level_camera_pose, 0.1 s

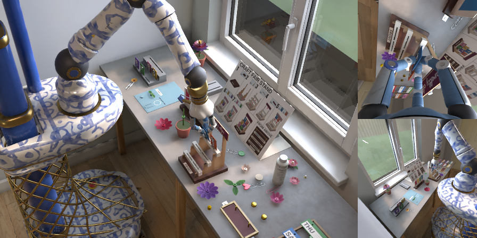R 102 1153 1170, 17 98 1, 91 -17 38, 4, tips 0 -12 147, 9 5 146, -5 5 145. Base. Camera 1320, 0 69 73, 100 0 0
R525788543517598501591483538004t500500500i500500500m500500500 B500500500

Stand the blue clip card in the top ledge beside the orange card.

R526789543517598501591483538000t499506497i500498500m502496498
